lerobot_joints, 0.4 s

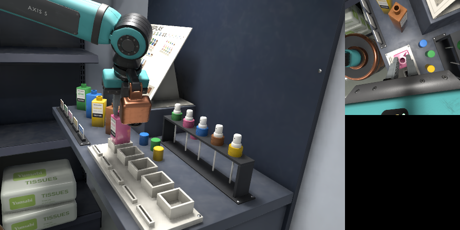R joints 5 1 104 24 84 67, 638 37 933, -10 41 -91, 97 23 0, 20. Camera 650 -708 1165, 17 94 -31, 99 -15 9
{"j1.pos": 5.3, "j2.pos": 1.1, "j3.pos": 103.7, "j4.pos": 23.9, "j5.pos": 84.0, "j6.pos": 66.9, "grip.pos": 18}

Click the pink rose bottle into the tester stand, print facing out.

{"j1.pos": 5.2, "j2.pos": 1.5, "j3.pos": 105.0, "j4.pos": 23.8, "j5.pos": 82.6, "j6.pos": 66.3, "grip.pos": 0}
